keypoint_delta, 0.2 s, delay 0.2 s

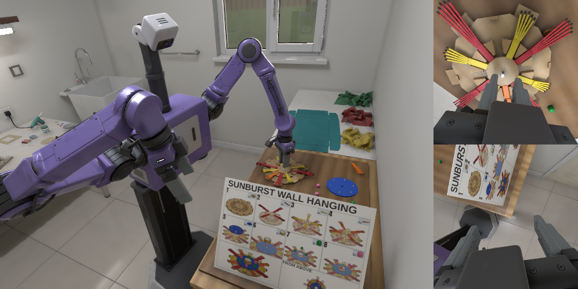R -109 386 469, 31 95 1, 4 0 -100, 94. L 252 722 972, 1 100 -5, 27 -5 -96, 28. Base. Camera 791, -5 52 85, 100 9 0

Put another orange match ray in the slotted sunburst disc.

R497500498501500501501501501 L499499497500501501500501501 B500500389
